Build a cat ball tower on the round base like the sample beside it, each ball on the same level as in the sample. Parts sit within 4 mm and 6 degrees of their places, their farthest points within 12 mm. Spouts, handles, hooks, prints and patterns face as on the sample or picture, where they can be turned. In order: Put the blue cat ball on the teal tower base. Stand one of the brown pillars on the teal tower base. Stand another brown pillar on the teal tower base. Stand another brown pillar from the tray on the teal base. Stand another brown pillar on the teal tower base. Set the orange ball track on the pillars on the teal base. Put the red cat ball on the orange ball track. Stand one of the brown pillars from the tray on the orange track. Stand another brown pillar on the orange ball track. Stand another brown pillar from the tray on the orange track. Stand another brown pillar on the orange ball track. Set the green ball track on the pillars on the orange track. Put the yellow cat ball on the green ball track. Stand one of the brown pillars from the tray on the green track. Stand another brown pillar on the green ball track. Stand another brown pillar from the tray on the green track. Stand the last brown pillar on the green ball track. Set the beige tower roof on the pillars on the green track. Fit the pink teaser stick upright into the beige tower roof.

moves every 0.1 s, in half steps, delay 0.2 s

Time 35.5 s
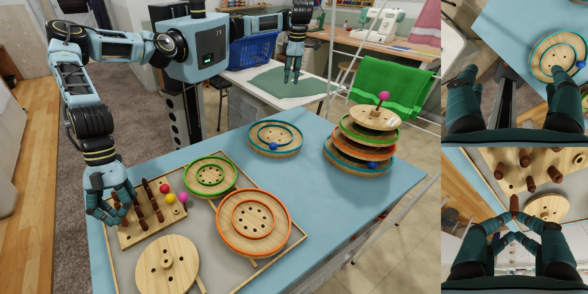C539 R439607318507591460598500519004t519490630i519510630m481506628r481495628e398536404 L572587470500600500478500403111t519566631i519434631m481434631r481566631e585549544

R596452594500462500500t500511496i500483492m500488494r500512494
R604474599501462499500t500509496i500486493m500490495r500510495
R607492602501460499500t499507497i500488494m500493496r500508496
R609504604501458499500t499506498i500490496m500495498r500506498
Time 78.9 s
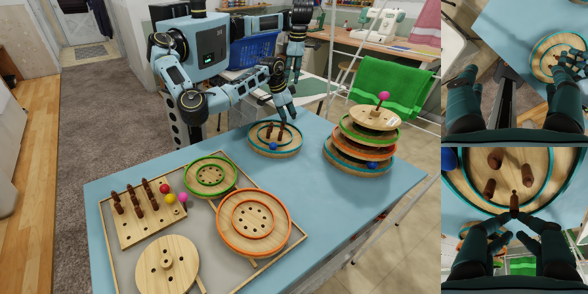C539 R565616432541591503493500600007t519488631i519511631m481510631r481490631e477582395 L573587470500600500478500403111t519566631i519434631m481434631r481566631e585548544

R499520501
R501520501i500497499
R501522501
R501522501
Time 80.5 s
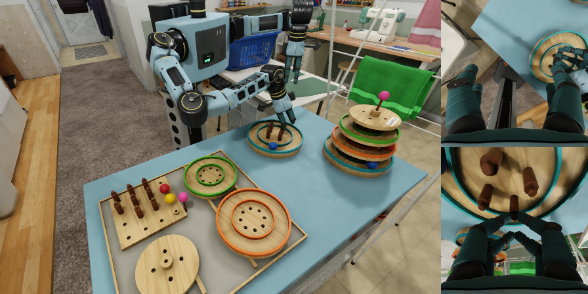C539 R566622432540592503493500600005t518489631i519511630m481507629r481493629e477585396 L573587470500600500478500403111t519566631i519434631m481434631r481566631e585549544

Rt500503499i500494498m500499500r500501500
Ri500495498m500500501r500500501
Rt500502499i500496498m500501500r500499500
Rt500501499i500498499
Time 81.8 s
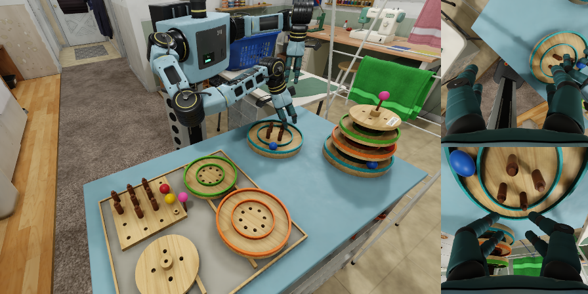C539 R562614425539592503493500600055t518463632i519535632m481533632r481468632e474581393 L573587471500600500478500403111t519566631i519434631m481434631r481566631e585548544

R438498370498498516500t500485497
R439502367497498517500m500508498
R439502367495498518500
R439504367497500520500
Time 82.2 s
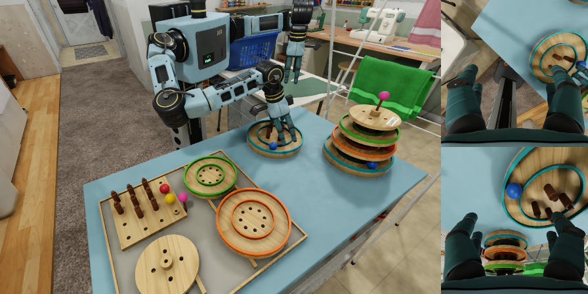C539 R553614404532595503491500600112t518432630i519568630m481567630r481432630e463578387 L573587470500600500478500403111t519566631i519434631m481434631r481566631e585548544

R439504367497500520500
R439504367497500520500e480472488
R438504370497498520500
R438506370497498520500
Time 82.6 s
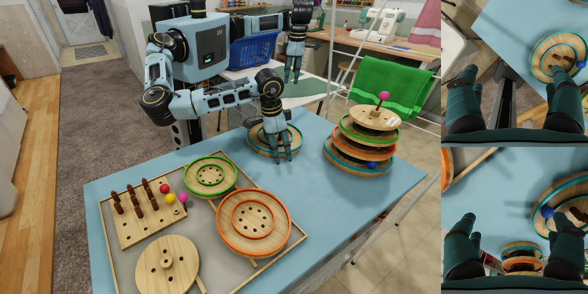C539 R543614382522597502490500600112t518431629i519569629m481569629r481431629e456574384 L573587470500600500478500403111t519566631i519434631m481434631r481566631e585548544

R438506370495498518500
R438508370497498517500
R441512373497500517500
R444516379497500517500
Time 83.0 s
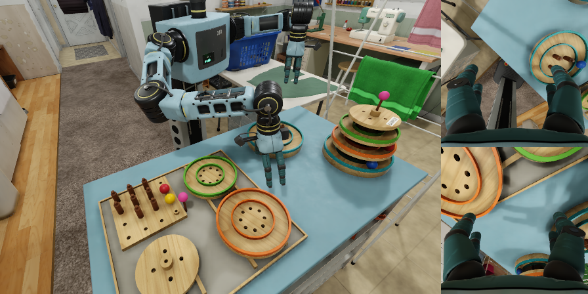C539 R533616360512599502489500599112t518431629i519569629m481569629r481431629e454571383 L572587470500600500478500403111t519566631i519434631m481434631r481566631e585548544

R449520390497500514500
R456524406497498511500
R463530424496500507500
R471534444494500506500
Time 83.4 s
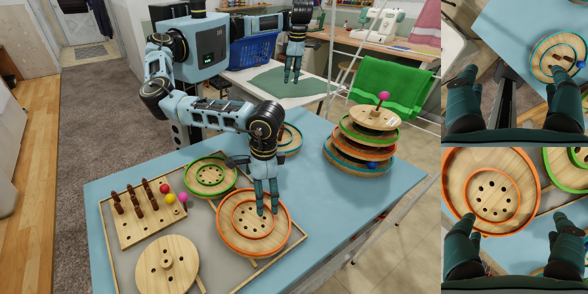C539 R524618341503600502489499599112t518431629i519569629m481569629r481431629e458568383 L572587470500600500478500403111t519566631i519434631m481434631r481566631e585548544

R482536464
R490532481
R497522494
R499512501
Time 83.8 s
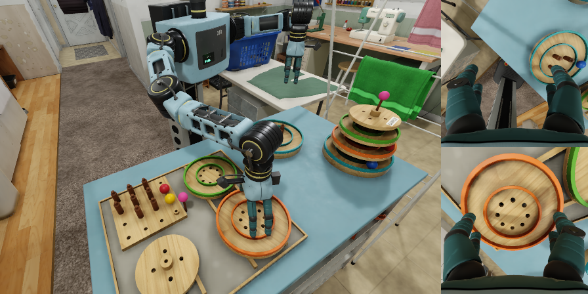C539 R520624331500600501488500599112t518431629i519569629m481569629r481431629e463568384 L572587470500600500478500403111t519566631i519434631m481434631r481566631e585548544

hold
R499500504500500500500
hold
hold
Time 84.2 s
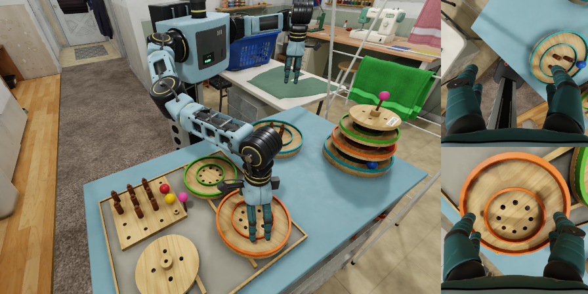C539 R519626330500600500488500599112t518431629i519569629m481569629r481431629e464568385 L572587470500600500478500403111t519566631i519434631m481434631r481566631e585548544

R500498503
hold
hold
R499512504
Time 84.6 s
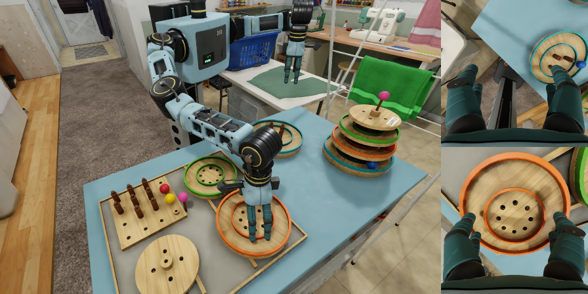C539 R519627330500600500488500599112t518431629i519569629m481569629r481431629e465568385 L572587470500600500478500403111t519566631i519434631m481434631r481566631e585548544

R499526504
R499532504
R499526504
R497516503
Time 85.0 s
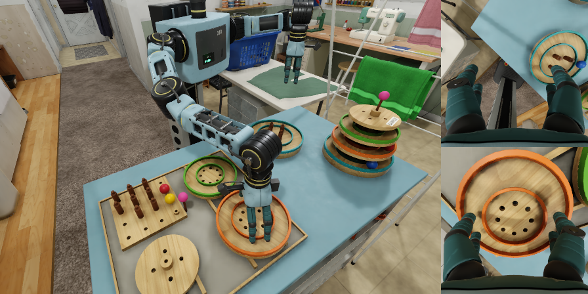C539 R519629331500600500488500599112t518431629i519569629m481569629r481431629e465569385 L572587470500600500478500403111t519566631i519434631m481434631r481566631e585548544

hold
hold
hold
R500498503
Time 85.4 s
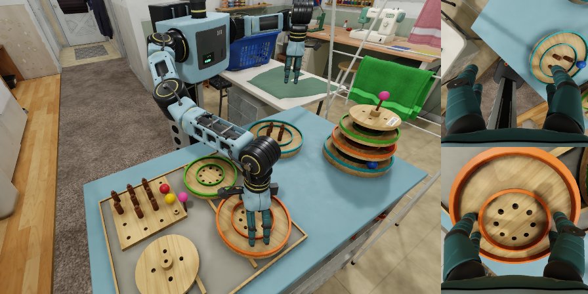C539 R519632330500600500488500599112t518431629i519569629m481569629r481431629e466570385 L572587470500600500478500403111t519566631i519434631m481434631r481566631e585548544

hold
Rt500510502i500489502m500488502r500511502
hold
Rt500510501i500489501m500490501r500511501
Rt500508502i500489503m500489503r500511503
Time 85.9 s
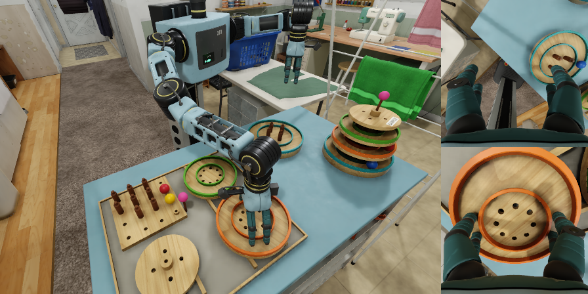C539 R520632330500600500488500599112t518435630i519565630m481565630r481435630e466570386 L573587470500600500478500403111t519566631i519434631m481434631r481566631e585548544

Rt500524505i500464505m500464505r500535505
Rt500539502i500441498m500441498r500558498
R499492504t500544500i500433493m500434493r500566493
R499480504t500544500
R500462508
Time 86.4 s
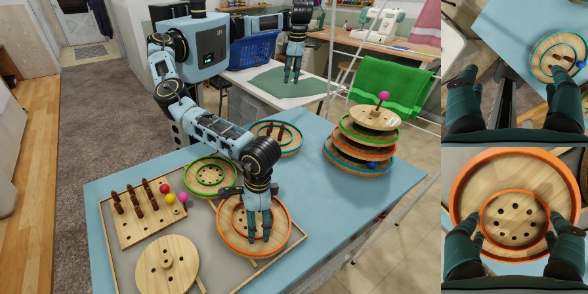C539 R520632330500600500488500599107t519439631i519562631m481562631r481439631e466570385 L572587470500600500478500403111t519566631i519434631m481434631r481566631e585548544

R503442517i500434493m500434492
R509430538500502500500
R520428567500506500500e466484488
R531434595500512500500
